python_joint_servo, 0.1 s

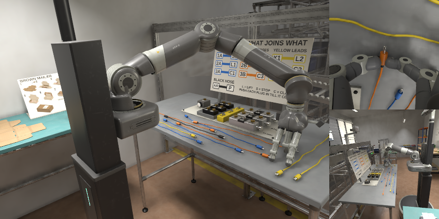R joints 14 67 -48 78 -110 -69 -59, 536 -437 7, -3 0 -100, -99 -11 3, 5, tips 0 -17 157, 30 115 165, 0 11 159, -30 111 168. Torso joints 809. Base. Camera -375 -802 521, 58 75 -32, 77 -63 -8
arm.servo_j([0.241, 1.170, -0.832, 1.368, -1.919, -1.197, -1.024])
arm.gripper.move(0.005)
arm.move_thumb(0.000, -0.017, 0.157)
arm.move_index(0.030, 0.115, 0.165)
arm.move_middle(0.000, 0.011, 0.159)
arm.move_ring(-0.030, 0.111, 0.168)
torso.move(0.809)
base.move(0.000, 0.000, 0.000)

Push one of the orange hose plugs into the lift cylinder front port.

arm.servo_j([0.235, 1.122, -0.836, 1.387, -1.932, -1.230, -1.068])
arm.gripper.move(0.000)
arm.move_thumb(0.000, 0.001, 0.146)
arm.move_index(0.030, 0.107, 0.170)
arm.move_middle(0.000, -0.017, 0.139)
arm.move_ring(-0.030, 0.102, 0.173)
base.move(0.000, 0.000, 0.001)
